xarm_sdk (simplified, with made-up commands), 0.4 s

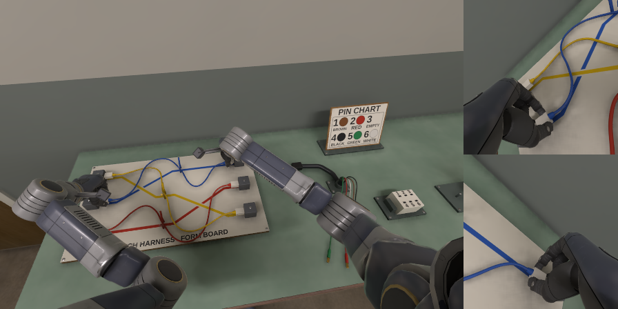R 606 -72 38, 2 -6 -100, 100 6 2, 5, tips 18 32 124, 17 60 126, 6 45 62, -10 43 56, -22 42 51. L 508 332 39, 2 5 -100, -100 6 -2, 4, tips 18 -34 124, 15 -61 126, 7 -45 63, -10 -43 56, -22 -41 51. Base. Head -9 49. Camera 112 -12 641, 65 -10 -75, -15 -99 0
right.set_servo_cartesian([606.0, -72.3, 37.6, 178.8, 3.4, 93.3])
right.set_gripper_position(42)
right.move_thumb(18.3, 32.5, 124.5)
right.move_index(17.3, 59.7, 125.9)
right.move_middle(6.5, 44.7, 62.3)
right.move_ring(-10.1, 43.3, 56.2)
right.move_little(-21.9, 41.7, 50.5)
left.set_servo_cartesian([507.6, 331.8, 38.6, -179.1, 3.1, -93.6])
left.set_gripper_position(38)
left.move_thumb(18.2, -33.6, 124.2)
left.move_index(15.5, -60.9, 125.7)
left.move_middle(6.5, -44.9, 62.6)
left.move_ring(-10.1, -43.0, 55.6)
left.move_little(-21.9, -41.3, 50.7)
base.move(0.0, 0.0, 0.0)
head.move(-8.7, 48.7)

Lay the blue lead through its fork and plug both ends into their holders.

right.set_servo_cartesian([605.7, -78.5, 38.0, 179.2, 1.8, 90.6])
right.set_gripper_position(0)
right.move_thumb(22.0, 70.2, 105.5)
right.move_index(24.2, 20.3, 103.0)
right.move_middle(6.5, 44.7, 63.3)
right.move_ring(-10.2, 43.5, 56.2)
right.move_little(-21.9, 41.7, 51.5)
left.set_servo_cartesian([505.2, 337.8, 39.1, -179.3, 1.6, -91.1])
left.set_gripper_position(0)
left.move_thumb(19.0, -69.6, 105.2)
left.move_index(23.8, -23.6, 103.5)
left.move_middle(6.5, -44.9, 63.6)
left.move_ring(-10.1, -43.0, 56.6)
left.move_little(-21.9, -41.3, 51.7)
head.move(-8.8, 48.7)
